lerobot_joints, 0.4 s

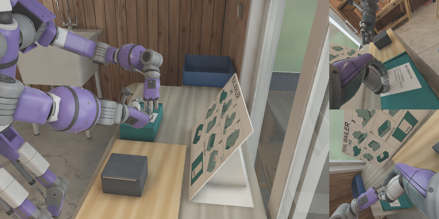R joints 113 44 -117 103 -16 2 -131, 533 10 192, 1 100 0, 66 -1 -75, 12, tips 15 28 124, 15 66 126, 7 43 74, -10 40 66. L joints 74 38 -48 84 86 -75 -53, 529 137 89, 1 0 -100, -13 99 0, 31, tips 15 -24 124, 23 -70 126, 6 -70 125, -10 -40 66. Torso joints 447. Base. Camera 700 -872 646, -9 88 -47, 99 11 1
{"right_j1.pos": 113.2, "right_j2.pos": 44.4, "right_j3.pos": -117.2, "right_j4.pos": 103.3, "right_j5.pos": -15.8, "right_j6.pos": 1.6, "right_j7.pos": -130.6, "right_grip.pos": 12, "right_thumb_x.pos": 14.6, "right_thumb_y.pos": 28.0, "right_thumb_z.pos": 124.3, "right_index_x.pos": 14.8, "right_index_y.pos": 65.8, "right_index_z.pos": 125.6, "right_middle_x.pos": 6.6, "right_middle_y.pos": 43.4, "right_middle_z.pos": 74.0, "right_ring_x.pos": -10.1, "right_ring_y.pos": 40.4, "right_ring_z.pos": 65.6, "left_j1.pos": 73.5, "left_j2.pos": 38.4, "left_j3.pos": -48.3, "left_j4.pos": 83.5, "left_j5.pos": 86.3, "left_j6.pos": -74.6, "left_j7.pos": -53.4, "left_grip.pos": 32, "left_thumb_x.pos": 15.4, "left_thumb_y.pos": -24.2, "left_thumb_z.pos": 124.1, "left_index_x.pos": 23.5, "left_index_y.pos": -70.0, "left_index_z.pos": 125.9, "left_middle_x.pos": 6.4, "left_middle_y.pos": -70.2, "left_middle_z.pos": 125.3, "left_ring_x.pos": -10.1, "left_ring_y.pos": -40.3, "left_ring_z.pos": 65.8, "t1.pos": 447.1, "forward.pos": 0.0, "left.pos": 0.0, "turn_left.pos": 0.0}

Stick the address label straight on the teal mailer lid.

{"right_j1.pos": 113.0, "right_j2.pos": 44.2, "right_j3.pos": -117.0, "right_j4.pos": 102.9, "right_j5.pos": -15.8, "right_j6.pos": 1.9, "right_j7.pos": -130.6, "right_grip.pos": 12, "right_thumb_x.pos": 14.7, "right_thumb_y.pos": 28.5, "right_thumb_z.pos": 124.3, "right_index_x.pos": 14.6, "right_index_y.pos": 65.5, "right_index_z.pos": 125.5, "right_middle_x.pos": 6.6, "right_middle_y.pos": 43.4, "right_middle_z.pos": 74.1, "right_ring_x.pos": -10.1, "right_ring_y.pos": 40.4, "right_ring_z.pos": 65.7, "left_j1.pos": 73.3, "left_j2.pos": 37.0, "left_j3.pos": -48.5, "left_j4.pos": 80.2, "left_j5.pos": 85.8, "left_j6.pos": -73.7, "left_j7.pos": -55.8, "left_grip.pos": 33, "left_thumb_x.pos": 15.4, "left_thumb_y.pos": -23.2, "left_thumb_z.pos": 124.1, "left_index_x.pos": 23.5, "left_index_y.pos": -70.1, "left_index_z.pos": 125.0, "left_middle_x.pos": 6.5, "left_middle_y.pos": -69.5, "left_middle_z.pos": 125.2, "left_ring_x.pos": -10.1, "left_ring_y.pos": -40.2, "left_ring_z.pos": 65.8, "t1.pos": 447.1, "forward.pos": 0.0, "left.pos": 0.1, "turn_left.pos": 0.0}
